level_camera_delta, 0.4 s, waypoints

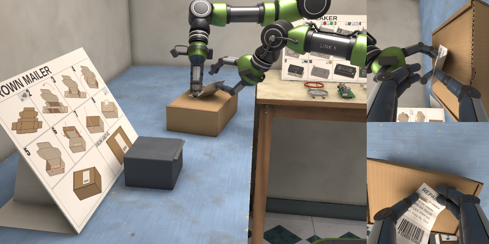R 37 356 1232, -4 100 3, 6 -3 100, 32, tips 0 -26 146, 12 24 147, -12 23 147. L 102 308 1189, -75 35 57, 28 94 -22, 28, tips 0 23 145, 12 -22 147, -12 -22 147. Base. Camera 1252, 0 35 94, 100 1 0

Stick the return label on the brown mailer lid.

R501507502501501500497t500503500i500500500m500500500 L498516492488522487499t500500500i500500500m500500500 B501500500
